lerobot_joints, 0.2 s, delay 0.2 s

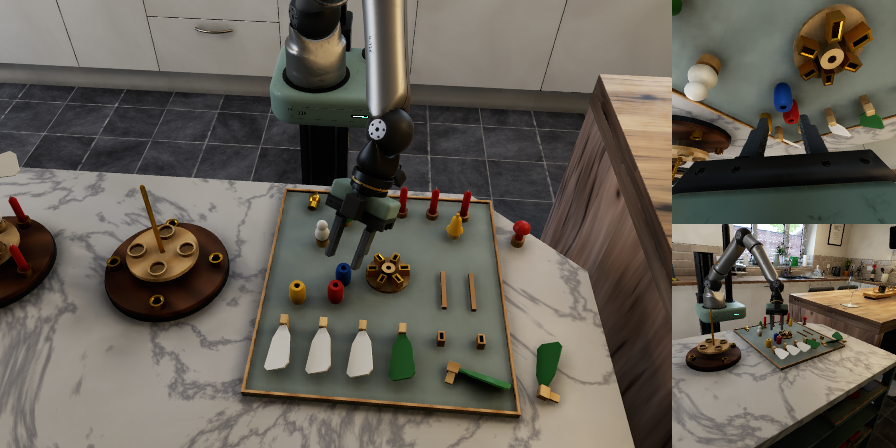R joints -32 37 -16 100 -36 27 -100, 643 118 938, 47 -28 -84, 50 87 -1, 41. Torso joints 521. Base. Camera 1302 162 1699, -69 -6 -72, -9 100 0
{"j1.pos": -32.2, "j2.pos": 36.7, "j3.pos": -16.5, "j4.pos": 100.5, "j5.pos": -36.1, "j6.pos": 26.8, "j7.pos": -99.5, "grip.pos": 37, "t1.pos": 521.1, "forward.pos": 0.0, "left.pos": 0.0, "turn_left.pos": 0.0}

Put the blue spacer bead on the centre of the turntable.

{"j1.pos": -32.2, "j2.pos": 37.1, "j3.pos": -16.4, "j4.pos": 100.6, "j5.pos": -36.1, "j6.pos": 26.2, "j7.pos": -99.2, "grip.pos": 37, "t1.pos": 521.1, "forward.pos": 0.0, "left.pos": -0.1, "turn_left.pos": 0.0}
